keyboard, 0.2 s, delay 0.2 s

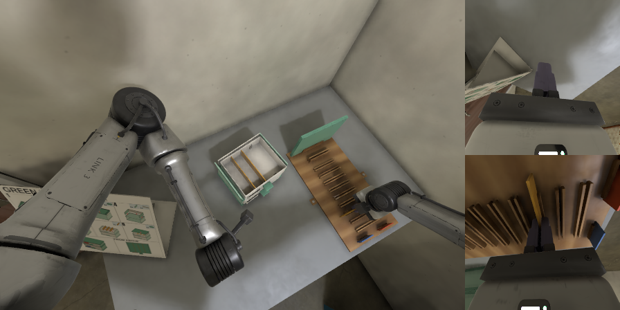R 457 778 143, 0 100 0, 44 0 -90, 2. L -48 616 21, -13 97 20, 55 24 -80, 0. Base. Head 17 66. Camera 815, 0 91 41, 100 0 0

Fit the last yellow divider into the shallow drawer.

R> a7 r42 w4 e3 x2
